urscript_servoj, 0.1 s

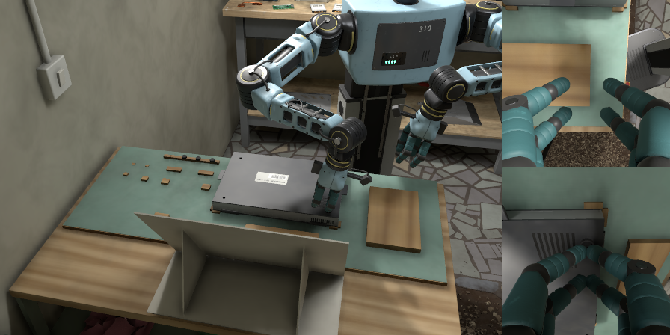R joints 65 58 -71 102 70 -100 61, 469 -317 72, -7 -20 -98, 94 -34 0, 0, tips 18 -6 132, 19 8 131, -19 6 131, -19 -6 131. L joints 90 14 -89 96 -83 77 -118, 405 -81 152, -10 -25 -96, -94 34 1, 33, tips 18 25 131, 19 -24 131, -19 -24 131, -19 24 131. Torso joints 715. Base. Camera 1406 -591 925, -79 8 -60, 12 99 -3
servoj([1.1270, 1.0172, -1.2383, 1.7871, 1.2284, -1.7466, 1.0717]) # right
rq_move(255) # right
set_thumb([0.018, -0.006, 0.132]) # right
set_index([0.019, 0.008, 0.131]) # right
set_middle([-0.019, 0.006, 0.131]) # right
set_ring([-0.019, -0.006, 0.131]) # right
servoj([1.5673, 0.2399, -1.5524, 1.6801, -1.4515, 1.3445, -2.0621]) # left
rq_move(180) # left
set_thumb([0.018, 0.025, 0.131]) # left
set_index([0.019, -0.024, 0.131]) # left
set_middle([-0.019, -0.024, 0.131]) # left
set_ring([-0.019, 0.024, 0.131]) # left
set_torso([0.715])
set_base([0.000, 0.000, 0.0000])

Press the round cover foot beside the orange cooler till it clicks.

servoj([1.1128, 1.0120, -1.2462, 1.7742, 1.2161, -1.7285, 1.0683]) # right
set_thumb([0.018, 0.001, 0.129]) # right
set_index([0.019, 0.000, 0.127]) # right
set_middle([-0.019, 0.000, 0.127]) # right
set_ring([-0.019, 0.000, 0.127]) # right
servoj([1.5665, 0.2367, -1.5525, 1.6730, -1.4504, 1.3455, -2.0661]) # left
rq_move(181) # left
set_thumb([0.018, 0.025, 0.132]) # left
set_index([0.019, -0.025, 0.131]) # left
set_ring([-0.019, 0.023, 0.131]) # left
set_base([0.000, 0.000, -0.0001])
